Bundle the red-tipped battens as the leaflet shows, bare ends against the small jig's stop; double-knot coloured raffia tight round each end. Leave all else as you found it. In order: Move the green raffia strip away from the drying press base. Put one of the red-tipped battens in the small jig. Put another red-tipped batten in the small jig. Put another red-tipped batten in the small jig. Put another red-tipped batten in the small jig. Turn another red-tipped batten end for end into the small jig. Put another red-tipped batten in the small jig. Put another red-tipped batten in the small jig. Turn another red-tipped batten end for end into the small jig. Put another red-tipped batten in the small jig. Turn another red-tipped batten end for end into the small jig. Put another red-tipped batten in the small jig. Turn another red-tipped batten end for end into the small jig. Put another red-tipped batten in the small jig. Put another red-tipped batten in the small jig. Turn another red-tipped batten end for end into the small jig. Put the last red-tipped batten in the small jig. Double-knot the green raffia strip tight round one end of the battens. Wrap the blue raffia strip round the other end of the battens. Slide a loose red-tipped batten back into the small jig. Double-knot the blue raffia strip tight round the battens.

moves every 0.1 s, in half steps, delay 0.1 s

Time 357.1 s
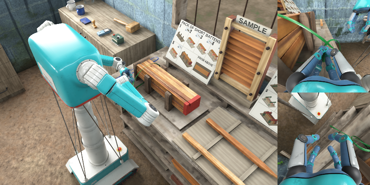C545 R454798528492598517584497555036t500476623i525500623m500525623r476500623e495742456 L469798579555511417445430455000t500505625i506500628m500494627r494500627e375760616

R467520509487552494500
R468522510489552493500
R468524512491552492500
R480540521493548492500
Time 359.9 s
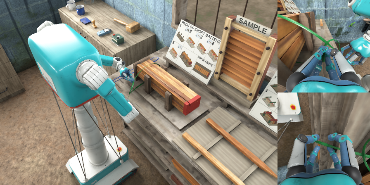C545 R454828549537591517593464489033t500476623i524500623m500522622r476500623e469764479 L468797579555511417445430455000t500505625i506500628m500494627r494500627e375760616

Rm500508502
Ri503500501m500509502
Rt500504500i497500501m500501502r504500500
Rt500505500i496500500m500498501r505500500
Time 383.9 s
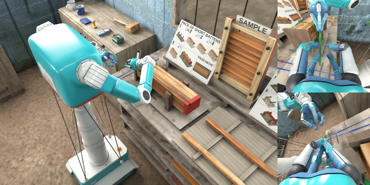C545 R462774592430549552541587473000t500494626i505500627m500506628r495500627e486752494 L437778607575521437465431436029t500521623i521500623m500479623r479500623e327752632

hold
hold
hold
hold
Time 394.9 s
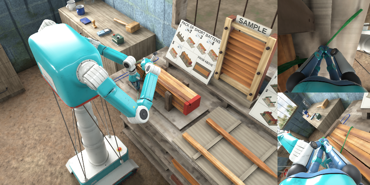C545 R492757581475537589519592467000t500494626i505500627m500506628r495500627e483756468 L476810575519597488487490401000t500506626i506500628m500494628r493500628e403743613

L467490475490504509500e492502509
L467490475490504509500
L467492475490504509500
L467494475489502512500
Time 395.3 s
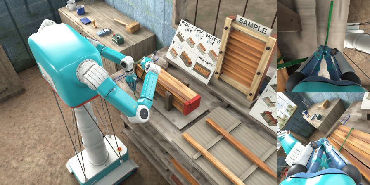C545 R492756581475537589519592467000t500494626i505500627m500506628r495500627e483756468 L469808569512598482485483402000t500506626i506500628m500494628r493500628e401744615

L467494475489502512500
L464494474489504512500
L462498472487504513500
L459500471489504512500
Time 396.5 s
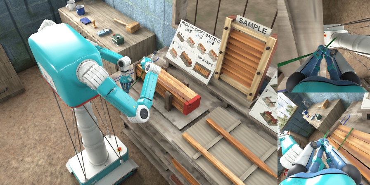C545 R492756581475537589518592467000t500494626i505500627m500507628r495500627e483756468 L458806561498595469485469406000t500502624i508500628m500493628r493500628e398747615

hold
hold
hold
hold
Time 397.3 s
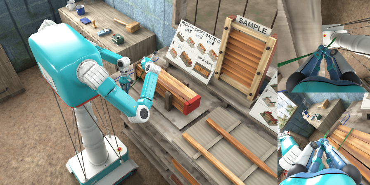C545 R493756581475537589518592467000t500494626i505500627m500507628r495500627e483756468 L457806560498595468485468406000t500502624i508500629m500493628r492500628e397748615

L472508478499502503500t500498499i489500496r510500496
L472508479
L472506479499500503500
L472506479
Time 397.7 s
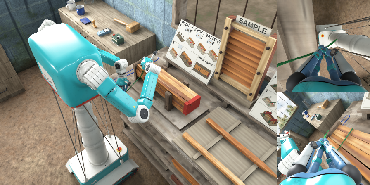C545 R493756581475537589518592467000t500494626i505500627m500507628r495500627e483756468 L452807557497595468485467407000t500503623i508500628m500493628r492500628e394750615

L472506479499502503500
L474506479m500509496e495506497
L482506485499500503500
hold
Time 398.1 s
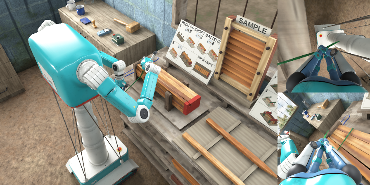C545 R492756581475537589518592467000t500494626i505500627m500507628r495500627e483756468 L448808553496594467485467407000t500502623i508500628m500493628r492500628e392751615

L492502494
hold
hold
L489504491
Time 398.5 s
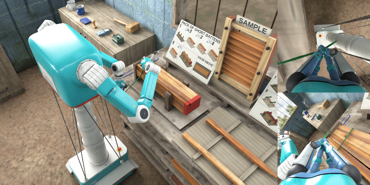C545 R492756581475537589518592467000t500494626i505500627m500507628r495500627e483756468 L447808553496594467485466407000t500503623i508500628m500493628r492500628e392752615

L486504488
L486504490
hold
hold
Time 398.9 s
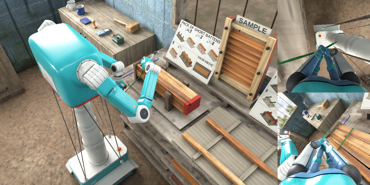C545 R492756581475537589518592467000t500494626i505500627m500507628r495500627e483756468 L446809552496594467485466407000t500502623i508500628m500493628r492500628e392752614

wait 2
Lt500494497i484500493m500514493r515500493
Lt500490494i476500488m500522488r523500488
Lt500485490i469500482m500529482r531500482
hold
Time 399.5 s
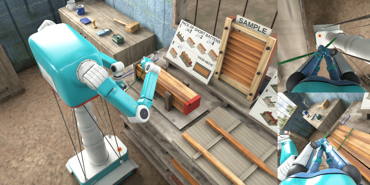C545 R492756581475537589518592467000t500494626i505500627m500507628r495500627e483756468 L446809552496594467485466407000t500502623i507500628m500493627r493500628e391752614

Li469500482
hold
R497496497501498497500 L496500495499500498500
R485502499506490486500 L504500494495496485500
R472508498512480473500 L513500494493492471500
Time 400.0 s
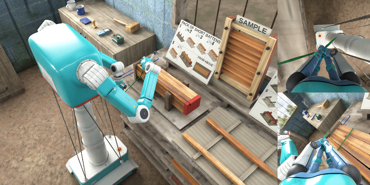C545 R492756581474537589519592467000t500494626i505500627m500507628r495500627e483756468 L446809552496594466485466407000t500502623i507500628m500494627r494500628e391752614

R463510497515474468500 L518496496492488463500
R463512497515472468500 L522496495492488461500
R466514498517472467500 L525498492490486461500
R466514500516474465500 L527498485490484461500
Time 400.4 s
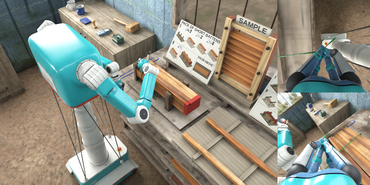C545 R485759581467535588544588482000t500494626i505500627m500507628r495500627e482757467 L450809551522590461484464408000t500502623i507500628m500494627r494500628e382756617

R468512500514476466500 L528498483492484461500
R472508498514476464500 L526498483493486465500
R477510499511478463500 L515498489495490478500
R481510500511480461500
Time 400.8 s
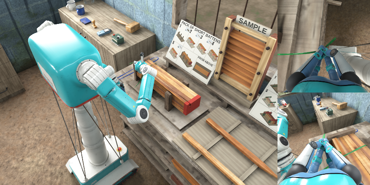C545 R479762581460535585565576499000t500494626i505500627m500507628r495500627e482757468 L456808547547578459484462409000t500502623i507500628m500494627r494500628e373762612

R484510501511480461500 L500498500
R484508501511480461500
R481508500511480461500
R481508500511478463500
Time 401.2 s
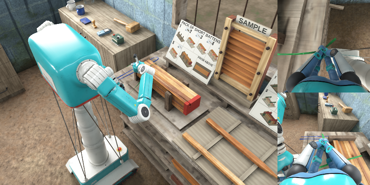C545 R475765581458542581585550518000t500494626i505500627m500507628r495500627e484755469 L458808547553574459484462409000t500502623i507500628m500494627r494500628e371763611

R481508500511478463500
R483508499511478463500
R484508501511476463500
R483510499511476463500
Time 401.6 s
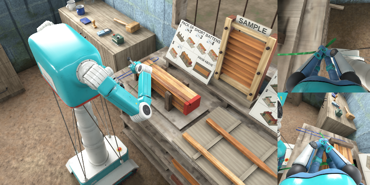C545 R471767581458547577591523536000t500494626i505500627m500507628r495500627e486754469 L457809547553575460484462409000t500502623i507500628m500494627r494500628e371763611

R485512499509476463500
R487512498505476465500
R490516495500476462500
R493518492496478461500
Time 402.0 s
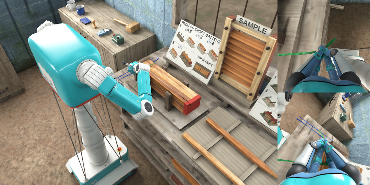C545 R468770581458555572585495553000t500494626i505500627m500507628r495500627e489751471 L457809547553575460484462409000t500502623i507500628m500494627r494500628e371763611

R497520490494476462500
R499520490492476463500
R497522490493474465500
R496520493493476466500
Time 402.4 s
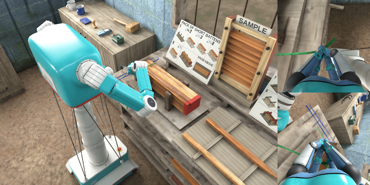C545 R467775579464569563569475568000t500494626i505500627m500507628r495500627e494747475 L457809547553575460484462409000t500502623i507500628m500494627r494500628e371763611

R498510494495484478500
hold
R499498498
hold
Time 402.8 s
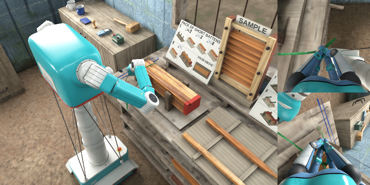C545 R467778578468577556556468576000t500494626i505500627m500507628r495500627e496744478 L457809547553575460484462409000t500502623i507500628m500494627r494500628e371763611

hold
hold
hold
hold
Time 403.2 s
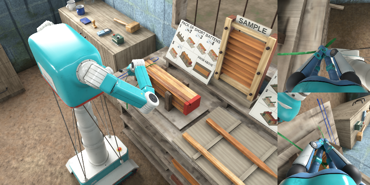C545 R467779578468577556556468576000t500494626i505500627m500507628r495500627e496745478 L457809547553575460484462409000t500502623i507500628m500494627r494500628e371763611

R501496497491506499500
R502494493484510497500
R502494493482510497500
R501494491482510497500 L496496501501502497500
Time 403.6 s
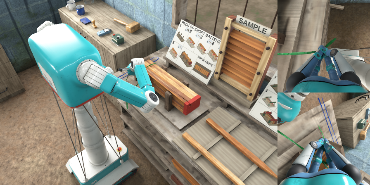C545 R468778577471580552559472576000t500494626i505500627m500507628r495500627e497744479 L457809547553575460484462409000t500502623i507500628m500494627r494500628e371763611

R504494492482510495500 L485488513505512488500e489490531
R504494492480510496500 L473480526510522478500e475484554
R504494492480510496500 L467476534514528472500e472478562
R503494491482508497500 L469476533516530472500e476472562
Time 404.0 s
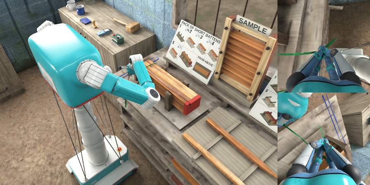C545 R469778575476587542564481575000t500494626i505500627m500507628r495500627e498741484 L455806550556571458473467409000t500502623i507500628m500495627r494500628e369762617

R503494491482508497500 L478482528519532473500
R505494488482510495500 L487488525521534474500
R505494488484510495500 L491492524521536474500
R506494486486508496500 L491492524521536474500
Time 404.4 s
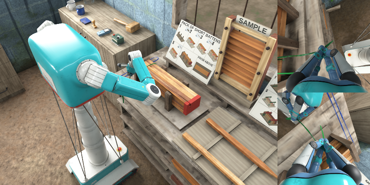C545 R470777573481593531569490572000t500494626i504500627m500507628r495500627e500739488 L450803556559565453447487416000t500501623i507500628m500494627r494500628e366755630

R506496486488506495500 L491490524523534474500
R503496484491506497500 L491490524523534474500
R503496484491506497500 L491492524523534474500
R504496486492504496500 L491492524522534472500
